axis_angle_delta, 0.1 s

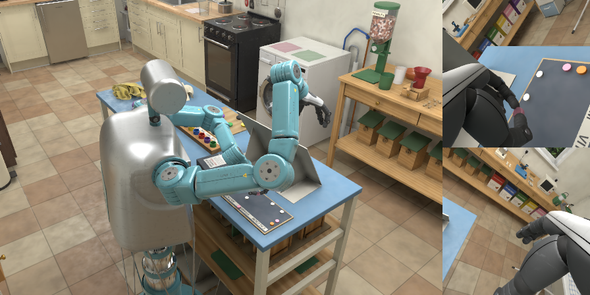R 489 -231 488, 0 0 -100, 100 0 0, 96, tips 15 -12 123, 21 106 124, 4 106 125. L 431 -41 71, 0 0 -100, -98 19 0, 3, tips 18 -33 107, 19 -59 109, 7 -43 66. Base. Camera -134 -1122 1090, 29 79 -55, 94 -35 0

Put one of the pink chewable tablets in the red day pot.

right position: 0.0 0.0 0.0
left position: 0.1 4.6 1.5; rotation: 0.00 0.00 -1.00 0.5; gripper: 0.0; thumb: 0.0 -0.3 -0.2; index: 0.1 0.4 -0.2; middle: 0.0 -0.1 -0.2
base: 0.0 0.0 0.0
